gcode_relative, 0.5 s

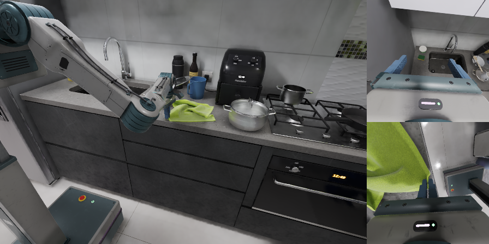R 429 -529 926, 0 -1 -100, -98 18 0, 4. L 426 390 1566, 82 0 -58, 0 -100 0, 110. Camera -368 -835 1411, 82 22 -52, 28 -96 3

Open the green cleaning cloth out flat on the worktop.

T1 G91 G1 X0.0 Y0.0 Z-0.3 A0.0 B0.0 C0.0 S39.9
